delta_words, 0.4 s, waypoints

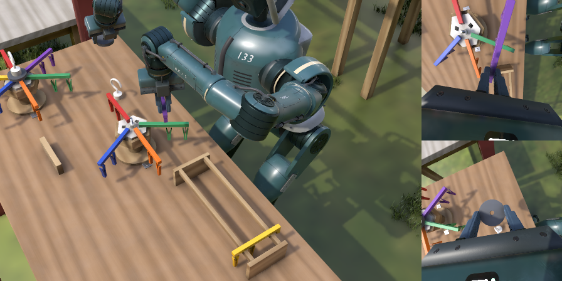R -323 915 1278, -22 85 48, 91 0 42, 52. L -114 897 943, 1 100 0, 98 -1 18, 11. Base. Camera 1892, 1 74 68, 100 -1 0

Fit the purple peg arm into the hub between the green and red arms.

R up 1 close 10 L left 70 down 27 away 68 cw 32 tipleft 1 close 11 B500500500
